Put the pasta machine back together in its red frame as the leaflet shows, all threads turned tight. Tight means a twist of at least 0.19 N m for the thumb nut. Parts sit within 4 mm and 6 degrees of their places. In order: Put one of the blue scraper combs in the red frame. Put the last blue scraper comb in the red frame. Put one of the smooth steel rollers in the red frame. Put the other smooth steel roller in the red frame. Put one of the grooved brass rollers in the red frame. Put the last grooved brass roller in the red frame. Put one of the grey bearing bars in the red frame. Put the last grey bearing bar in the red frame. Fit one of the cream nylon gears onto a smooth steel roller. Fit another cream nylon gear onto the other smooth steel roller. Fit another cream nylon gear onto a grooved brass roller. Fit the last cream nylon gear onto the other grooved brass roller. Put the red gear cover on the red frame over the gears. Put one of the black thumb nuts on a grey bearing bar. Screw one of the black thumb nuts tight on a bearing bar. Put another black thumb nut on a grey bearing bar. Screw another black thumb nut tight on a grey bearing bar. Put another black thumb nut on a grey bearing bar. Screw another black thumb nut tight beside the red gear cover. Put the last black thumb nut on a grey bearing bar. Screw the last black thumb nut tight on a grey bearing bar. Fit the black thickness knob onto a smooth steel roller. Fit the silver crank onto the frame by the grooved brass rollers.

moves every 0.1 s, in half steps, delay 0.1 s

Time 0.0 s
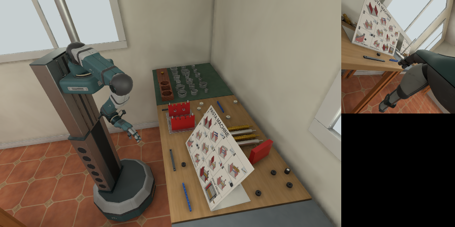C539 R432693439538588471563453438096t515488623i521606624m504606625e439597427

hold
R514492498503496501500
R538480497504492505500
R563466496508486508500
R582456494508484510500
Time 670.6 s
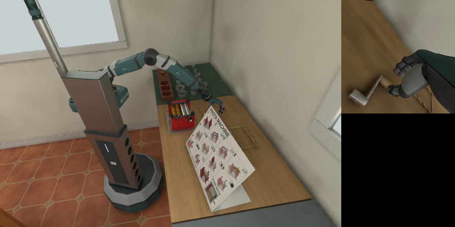C539 R564707502502598483599500514034t515523624i524572625m506572626e464600510

R497532500
R499524501
R499514501
R500504500
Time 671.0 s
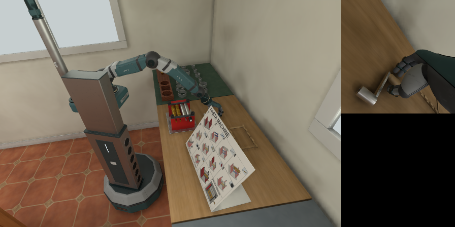C539 R563713502502598483599500514034t515523624i524572625m506572626e466605509

hold
R500500500
Rt500504500i500496500m500494500
hold
Rt500504500i500496500
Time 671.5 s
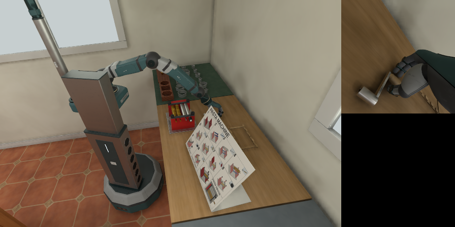C539 R563713502503598483599500514030t515524624i524570625m506569626e466605509

Rt500504500i500496500m500494499
Ri500496500m500494499
Rt500504500i500496500m500495500
Rt500504500i500496500m500496500
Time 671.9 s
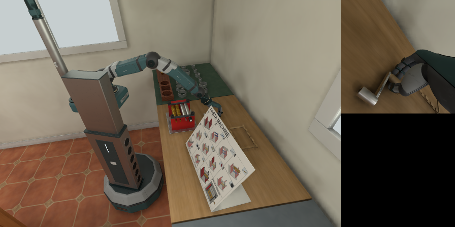C539 R563713502503598483599500514020t515529624i524565625m506562625e466605509

Rt500499500i500496500m500501500
Ri500496500
Ri500496500
hold
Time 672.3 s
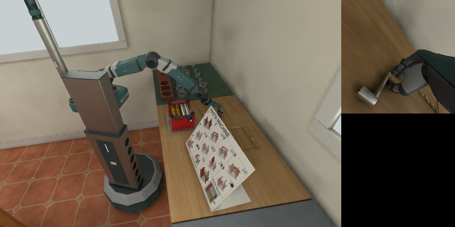C539 R563713502503598483599500514018t515528624i524561625m506562625e466605509

Rt501510498i499497499m500496499
Rt501519495i498494498m499492497
Rt502525492i498491496m499489495
Ri498489496
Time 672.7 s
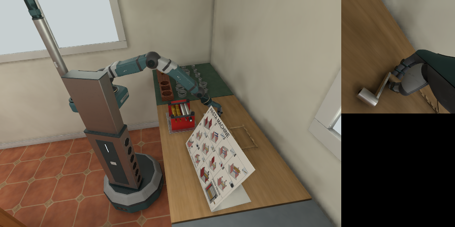C539 R563713502503598483599500514014t515531624i523560625m506561625e466605509

Ri498488495m500489495
R500498500
R500488500
R500476500i499489496
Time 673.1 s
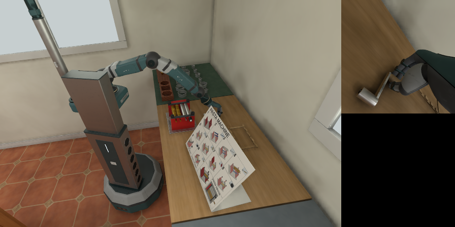C539 R563713502503598483599500514013t515531624i523559625m507560624e466605509

R500462500
R500456500
R500454500
R499460501
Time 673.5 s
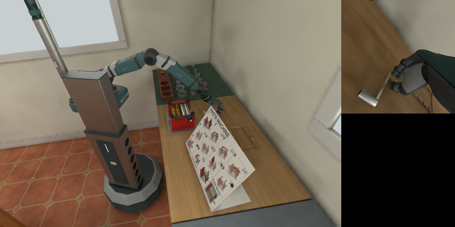C539 R563705502503598483599500514013t515531624i524559625m507560624e464600510

R500472500
hold
hold
hold
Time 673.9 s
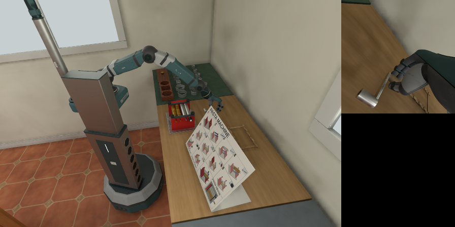C539 R563701502503598483599500514013t515531624i524559625m507560624e463597510

R493482493499500501500
R488464484498500504500
R480444475498502507500
R476432468498502507500
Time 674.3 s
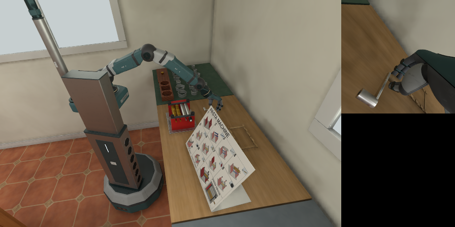C539 R562696500501598482599502514013t515531624i524559625m507560624e461594509

R472420464497502508500
R466414458498502510500
R457424448498502513500
R447442440498502515500
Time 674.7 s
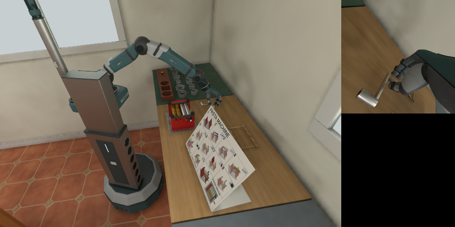C539 R555679492495598480599508512013t515531624i524559625m507560624e455582507

R437466433498504518500
R430486428499504520500
R425500425498504521500
R425510425499504520500
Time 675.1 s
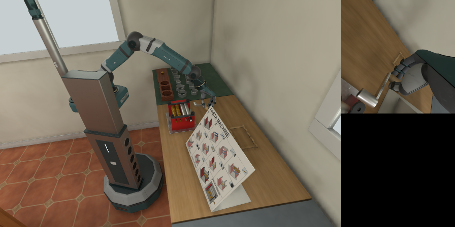C539 R541673478482596479598520509013t515531624i524559625m507560624e448575502

R429528432501504518500
R434550444501502518500
R442566453501502516500
R450572461501502513500
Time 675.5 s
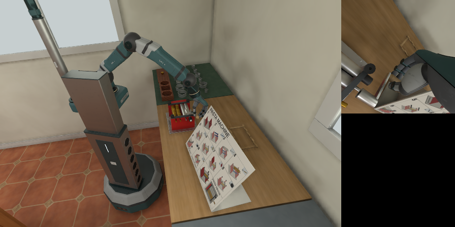C539 R525682464469593480594533507013t515531624i524559625m507560624e446575494

R461562470501502510500
R470548479501500507500
R482526487t503523492m499490496
hold
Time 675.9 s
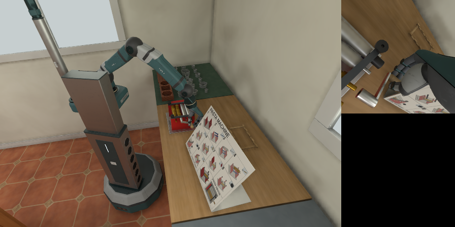C539 R518692459464591481592538507013t515531624i524559625m507560624e447578491

hold
hold
R501514501
R501526504
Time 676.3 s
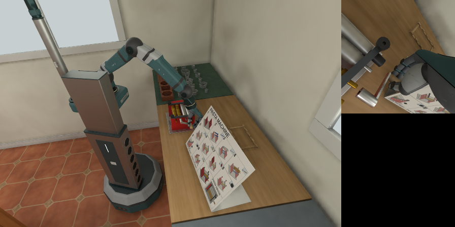C539 R518693459464591481592538507013t515531624i524559625m507560625e447578490

R501524507500498500500
R501512510499498499500
R498504513
R498500513
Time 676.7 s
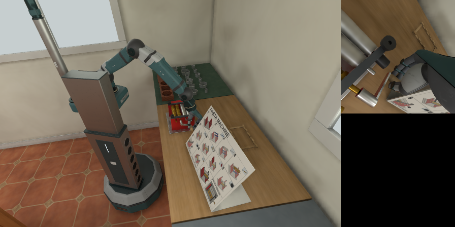C539 R518697461464591480592538508013t515531624i524559625m507560625e449580490

R500500508
hold
R499498501500500500500
R500498500
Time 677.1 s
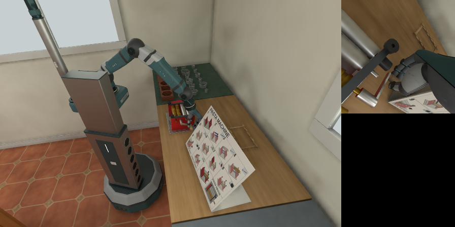C539 R518697462465591480592538508013t515531624i524559625m507560625e449580491

hold
hold
R500500506
R497500511
R497500514
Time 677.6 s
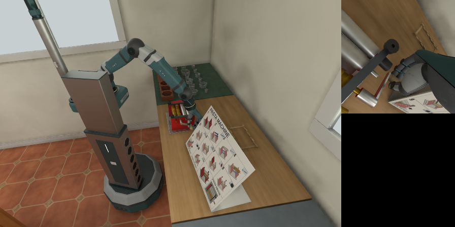C539 R518697462465591480592537508013t515531624i524559625m507560625e449580491

R498500513501502499500
R500500508
R500498503500500500500
hold
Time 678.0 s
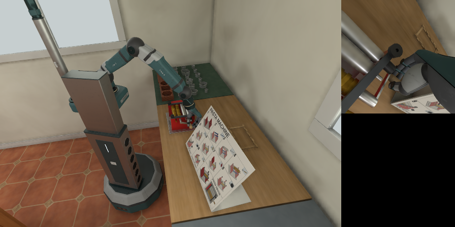C539 R518697465465592481593537507013t515531624i524559625m507560625e449579492

hold
R497508500503502506500t503521492i498492497m499491496
R493518498504504510500t503518494i498494498m499492497
R489524497505506512500t502515495i499495498m499493497
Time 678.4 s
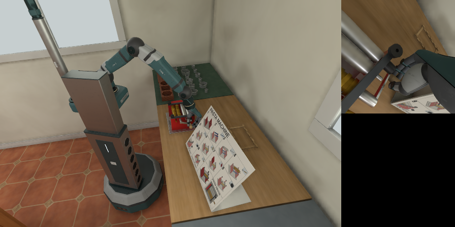C539 R518698465464591482592538508013t515531624i524559625m507560625e449579492

R489522497507506513500t502513496m499494497
R486522497507506513500t502511497i499494498m499493497
R485520495505506512500t502510497
R482520495505506512500t502509498
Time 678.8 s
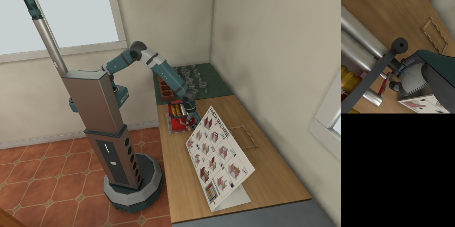C539 R515702464455588487588546506014t515532624i524560625m506562626e452584490

R482516495505508512500t502508498i499494499
R480516496507508513500m500493497
R479512498507506513500i499495499
R477510496505506512500
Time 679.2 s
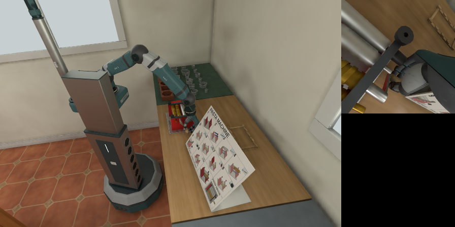C539 R511706464446584493584554503014t515531624i524560626m506562625e453588488

R477508496505508512500
R479504495505508512500
R480504496505506512500
R486502500
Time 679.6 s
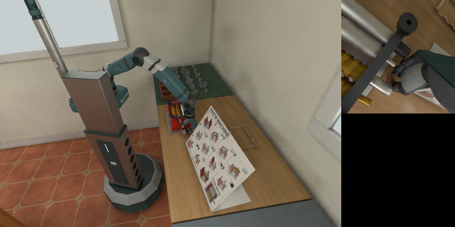C539 R506707463439579500579561502014t516532624i524560626m506562625e454590486

hold
Rt500507499
R500498500
Rt500506498
hold
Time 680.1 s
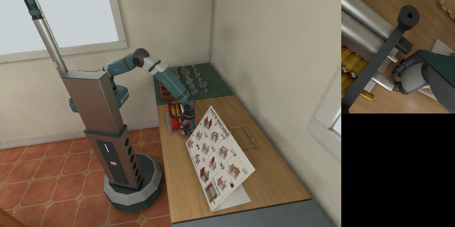C539 R504708463436577501577564502013t516532624i524560626m506562625e454591486

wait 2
Rt500505499i500497499m500496499
Rt500501500i500499500m500499500
Rt500499500i500502500m500501500
Rt500497500i500504500m500503500
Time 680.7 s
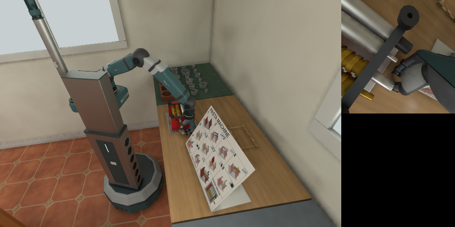C539 R504708463437577501577563502015t516531624i524561626m506562626e454591486

Rt500495500i500506500m500505500
Rt500491500i500512499m500509499
Rt500494500i500508499
Rm500504500
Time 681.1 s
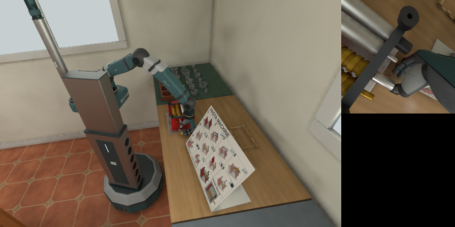C539 R504707463437577501577563501030t516525624i524570625m506569625e454591486

Rt500499500
Ri500499500
R501498499
R507492496
R514484495
R519478494
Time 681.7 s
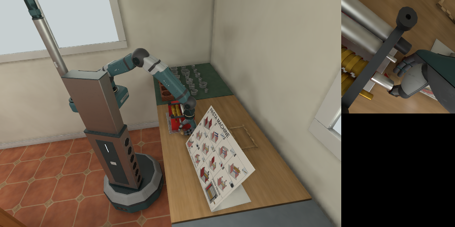C539 R505707462437577501577563501033t515523624i524571625m506571625e454591486

R520478492
R513486493
hold
hold
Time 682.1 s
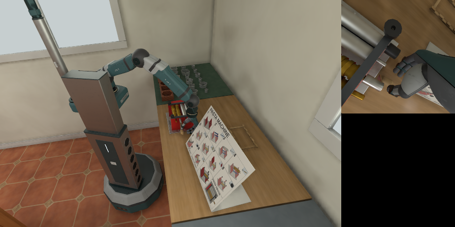C539 R508703461437577501577563501033t515523624i524571625m506571625e454592485

R499494501t500498500i500502500m500502500
R496476498499496499500t500491500i500508500m500508500
R493454496499490496500
R489432494497486494500t500494500
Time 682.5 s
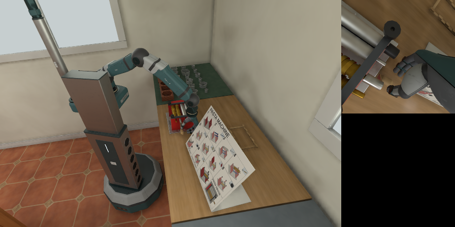C539 R508700461437578500578563503042t515518624i524576625m506576625e452588486

R482420495497484494500
R469418496497486494500
R458422496497494494500
R461432496501508501500
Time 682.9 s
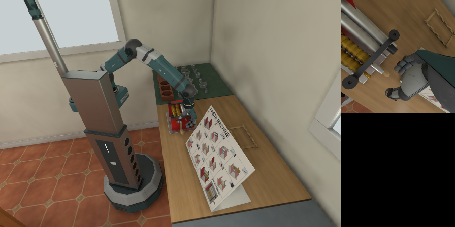C539 R503684459442581492580559510050t515514624i524579625m506579625e442574489

R470446495505522509500
R479462487505528512500
R481474477504526510500
R483488467503520506500
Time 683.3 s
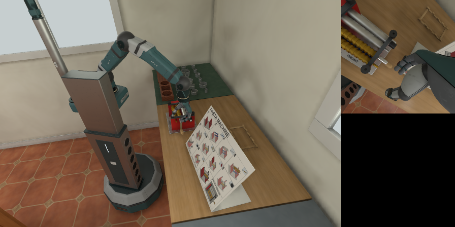C539 R497674458438579501579562501050t515514624i524579625m506579625e439570489

R486500461501514501500
R492506474500508500500
R497504491
hold
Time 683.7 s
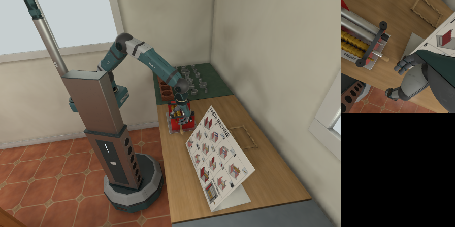C539 R494673452437577509577564493050t515514624i524579625m506579625e438571485

hold
hold
hold
hold
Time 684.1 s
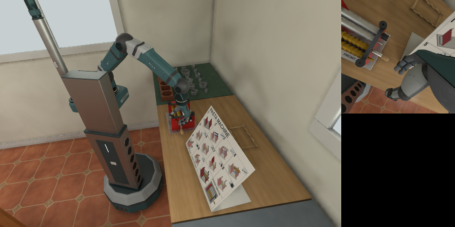C539 R494673452437577509577564493050t515514624i524579625m506579625e438571485

hold
hold
hold
hold
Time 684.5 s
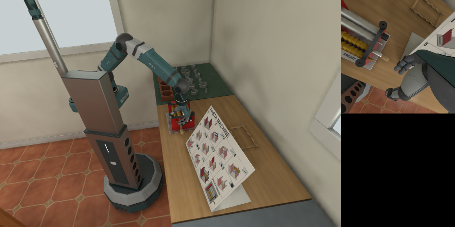C539 R494673452437577509577564493050t515514624i524579625m506579625e438571485

hold
hold
hold
hold
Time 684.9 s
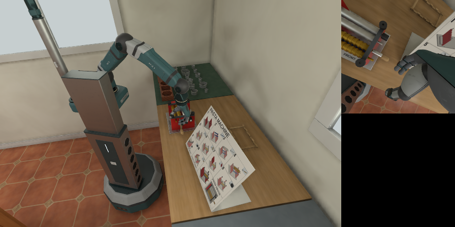C539 R494673452437577509577564493050t515514624i524579625m506579625e438571485

done
